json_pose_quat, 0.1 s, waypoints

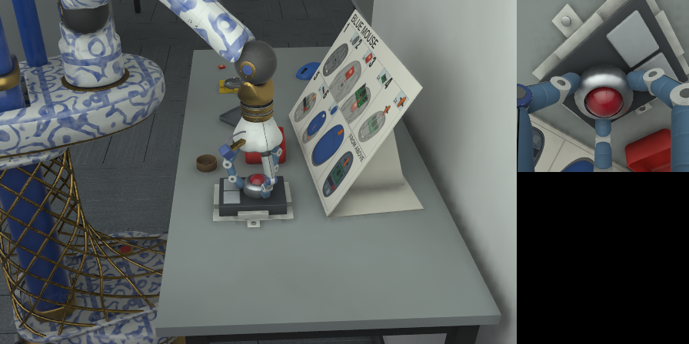R 280 -487 47, 1 0 -100, 0 100 0, 50, tips 0 -32 145, 30 16 146, -28 17 146. Base. Camera -86 -1375 701, 32 77 -55, 92 -39 -1
{"arm": {"position": [0.280, -0.487, 0.047], "rotation": [0.005, 0.000, 1.000, 0.002], "gripper": 0.050, "thumb": [0.000, -0.032, 0.145], "index": [0.030, 0.016, 0.146], "middle": [-0.028, 0.017, 0.146]}, "base": [0.000, 0.000, 0.000]}

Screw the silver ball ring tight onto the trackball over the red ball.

{"arm": {"position": [0.280, -0.486, 0.046], "rotation": [0.007, 0.328, 0.945, 0.003], "gripper": 0.036, "thumb": [0.000, -0.002, 0.131], "index": [-0.010, -0.005, 0.120], "middle": [0.011, -0.006, 0.120]}, "base": [0.001, 0.001, 0.000]}
